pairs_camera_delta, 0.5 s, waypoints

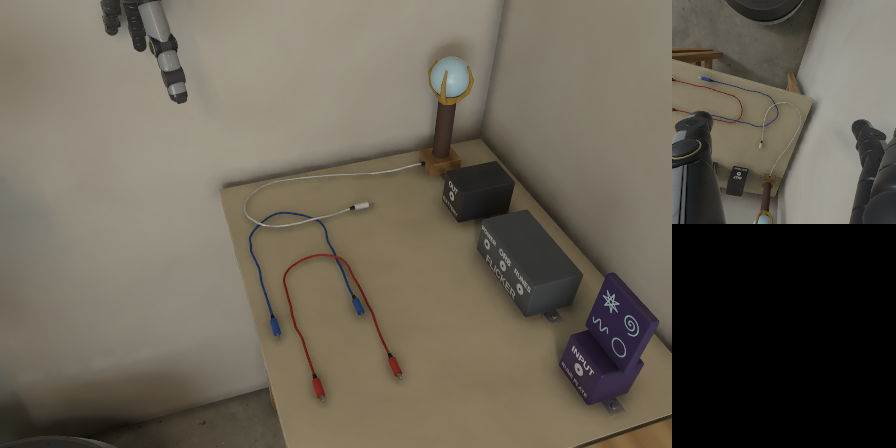R -265 -240 866, 1 74 67, -51 -57 65, 152, tips 0 -93 176, 30 124 157, 0 90 178, -30 124 157. Base. Camera 757, -1 -74 -67

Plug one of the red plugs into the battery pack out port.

position x=+23 y=+36 z=-7 rotation rx=+0.0 ry=+1.9 rz=+1.7 grip=-18 thumb thumb_x=+0 thumb_y=+15 thumb_z=+0 index index_x=+0 index_y=+1 index_z=+0 middle middle_x=+0 middle_y=-14 middle_z=+0 ring ring_x=+0 ring_y=+1 ring_z=+0
